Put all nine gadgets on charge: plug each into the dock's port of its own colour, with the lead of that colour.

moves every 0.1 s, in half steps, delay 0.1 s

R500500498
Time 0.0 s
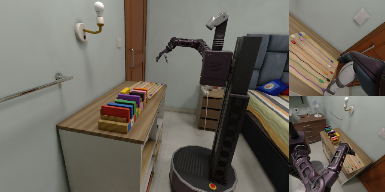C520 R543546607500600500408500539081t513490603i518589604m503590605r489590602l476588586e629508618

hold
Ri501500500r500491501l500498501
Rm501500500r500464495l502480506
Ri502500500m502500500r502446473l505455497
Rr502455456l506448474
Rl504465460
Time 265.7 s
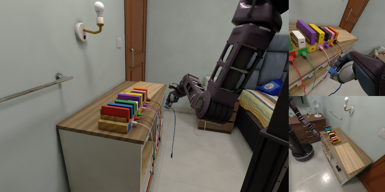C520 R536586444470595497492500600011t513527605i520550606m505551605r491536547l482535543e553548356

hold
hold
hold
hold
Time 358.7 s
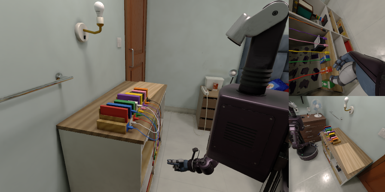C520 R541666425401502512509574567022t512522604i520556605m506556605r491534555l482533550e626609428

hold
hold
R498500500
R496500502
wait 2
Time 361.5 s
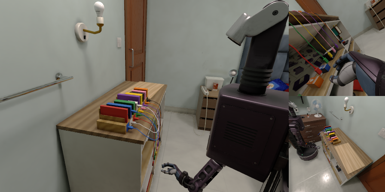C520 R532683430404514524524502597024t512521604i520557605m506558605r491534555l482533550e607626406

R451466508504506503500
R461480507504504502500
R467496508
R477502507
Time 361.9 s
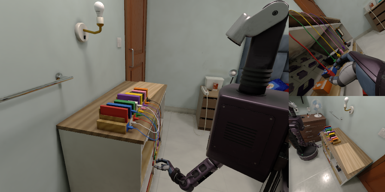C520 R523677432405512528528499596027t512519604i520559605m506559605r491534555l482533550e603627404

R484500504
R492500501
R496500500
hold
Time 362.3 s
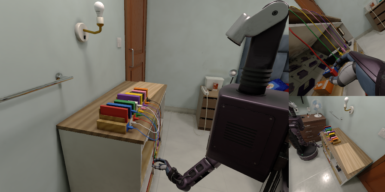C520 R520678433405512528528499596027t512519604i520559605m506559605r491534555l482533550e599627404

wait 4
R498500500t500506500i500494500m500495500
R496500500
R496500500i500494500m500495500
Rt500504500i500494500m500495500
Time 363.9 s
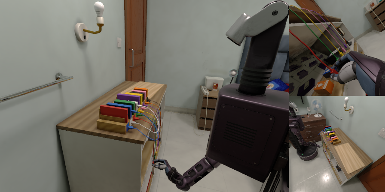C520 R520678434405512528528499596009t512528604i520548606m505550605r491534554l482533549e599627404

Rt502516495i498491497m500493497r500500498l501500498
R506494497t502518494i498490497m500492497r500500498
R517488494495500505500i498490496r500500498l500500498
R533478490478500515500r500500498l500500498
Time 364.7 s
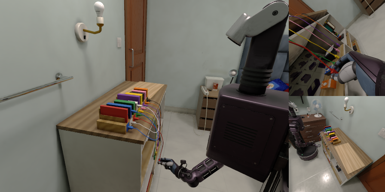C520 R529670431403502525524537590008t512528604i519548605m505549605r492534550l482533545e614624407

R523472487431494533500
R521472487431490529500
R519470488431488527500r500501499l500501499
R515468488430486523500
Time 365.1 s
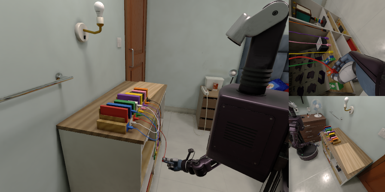C520 R534664428403492522506581558008t512529604i519548606m505550605r492535548l482534543e627617414

R512464486430482519500
R512460484429480517500
R510458483429478513500
R508454483429472511500
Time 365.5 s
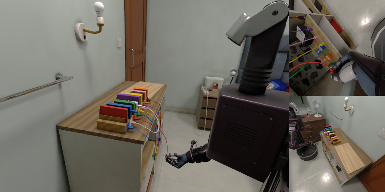C520 R537656424402488515489599508008t512529604i519548606m505550605r492535547l482535543e636605425

R506450483432470506500
R508446481432468502500
R506442479433464498500
R505436477437462492500
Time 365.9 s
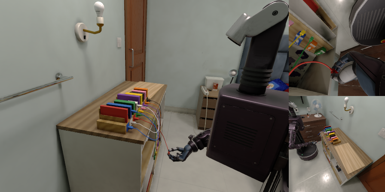C520 R539645420401489499490589455008t512529604i519548606m505550605r492535547l482535543e640592436

R503428477438460485500e479450547
R501422478445462478500
R497422478454464471500
R491418479461468464500
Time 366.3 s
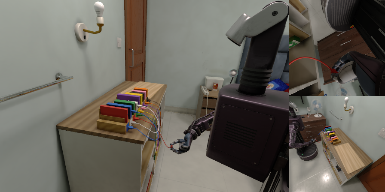C520 R541629414403497475518560422008t512529604i519548606m505550605r492535547l482535543e636581446

R489418479469474457500
R485416480474482453500
R481416480480490448500t502517494m499492496r500501499
R481416478483496446500
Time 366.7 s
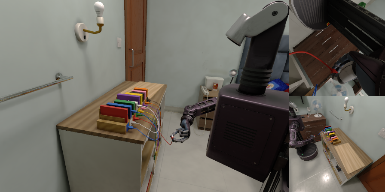C520 R538609408413524457548527417008t512529604i519548606m505549605r492536547l482535543e628573453

R481416478487502443500
R479416476489510441500
R477420477491516441500
R470428482493522440500
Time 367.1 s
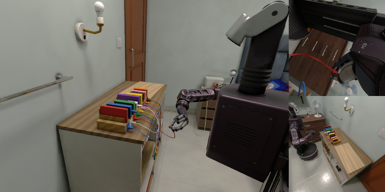C520 R535594404425551458550502413008t512528604i519548606m505549605r492536547l482535543e620570457

R462440484495526442500
R450452488495532444500
R441466493497536446500
R429482499500540448500
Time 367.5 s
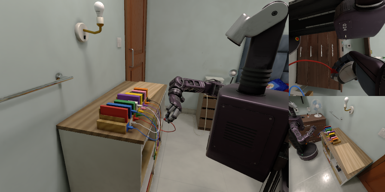C520 R527583402446578470527482405008t512528604i519548606m505549605r492536547l482535543e603565462

R422492503500544452500
R422498505503544457500
R428502505504540465500t501518493
R448502502503530477500
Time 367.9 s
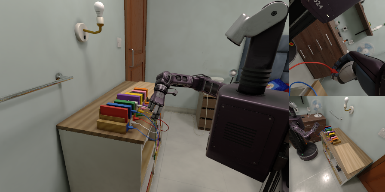C520 R511582403469594484491481402008t512528604i519548606m505549605r492536547l482535543e584558462

R468502502503520488500
R486500502501512494500
R496500498502504498500
hold
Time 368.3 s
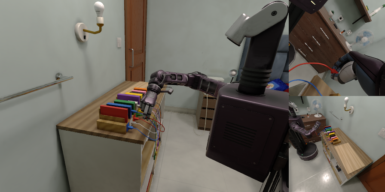C520 R505583404476596489476483404008t511528604i519548605m505549605r492536547l482535543e577555461

hold
R502500498
hold
hold
hold
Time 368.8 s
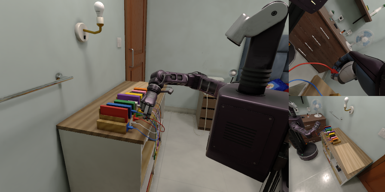C520 R505583404476596490476484404008t511528604i519548605m505549605r492536547l482535543e577555461

hold
hold
R500498496
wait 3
R474504517505506493500
R448510537510512487500
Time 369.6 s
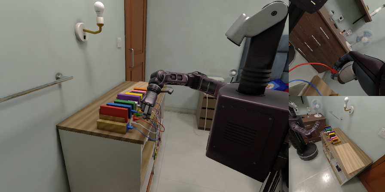C520 R504583406477597491475486404008t511528604i519548605m505549605r492536547l482535543e575554460

R438512540510512487500
R444510535509510489500
R455506526507508493500
R463504515
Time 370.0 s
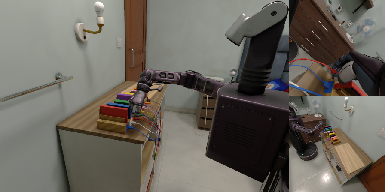C520 R493585413485599498467493406008t511528604i519548605m505549605r492536547l482535543e567552458

R476500505
R488500501
R494498499
hold
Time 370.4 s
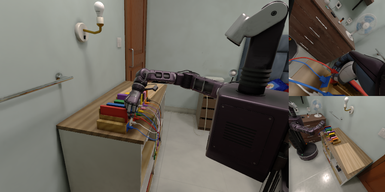C520 R488586415486599499466494406008t511528604i519548605m505549605r492536547l482535543e563552456

hold
hold
R498500500
R494500501
R492500499
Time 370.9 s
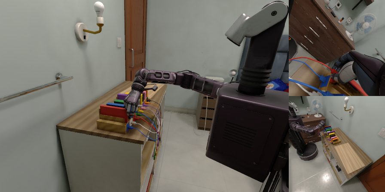C520 R488586415486599499466494406008t511528604i519548605m505549605r492536547l482535543e563552456

R494498499
R496498498
hold
R496498497
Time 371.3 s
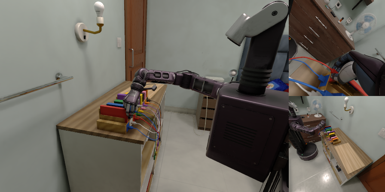C520 R487586416486599499466494406008t512528604i519548605m505549605r492536547l482535543e562552455

R496496497
R496496498
R496498500
R498500502
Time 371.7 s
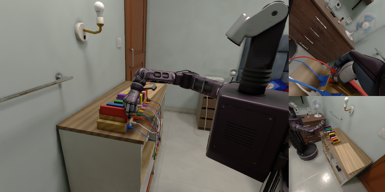C520 R487585415486599499466495406008t513528604i519548605m505549605r492536547l482535543e561552455

R498502502
R496504500
R496504497
R495504495
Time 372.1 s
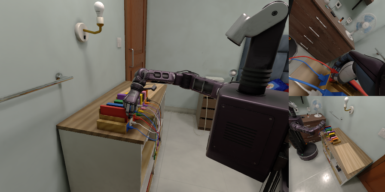C520 R487586416486599499466494406008t513528604i519548606m505549605r492536547l482535543e561552455

R495502495
R495498495t500517493m500493497
R497496494
R497498494
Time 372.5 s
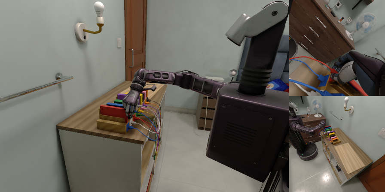C520 R487586415486599499466495406008t513528604i519548605m505548604r492536547l482535543e561552455

R497498494
hold
Rt499518494m500495498
hold
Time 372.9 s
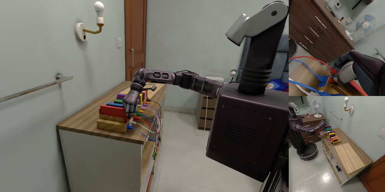C520 R486586415486599500466495406008t513527604i519548605m505548604r492536547l482535543e561552455

hold
R500498498
R500496502
R498494504
R497496506
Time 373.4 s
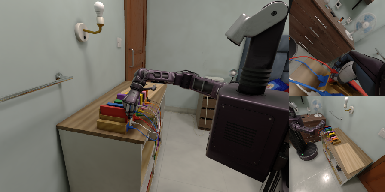C520 R487585415486599499466495406008t512528604i519548605m505549605r492536547l482535543e561552455

R495498507
R491498505
R490498503t499517493m500492496
R492498503
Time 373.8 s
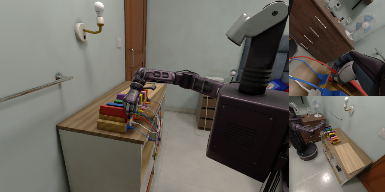C520 R486585417486599499466495406008t512529604i520548605m505550605r492536547l482535543e561552455

hold
hold
hold
R498498500t499509497i499495498m499496498
R502498500t500500501i500500501m500499500
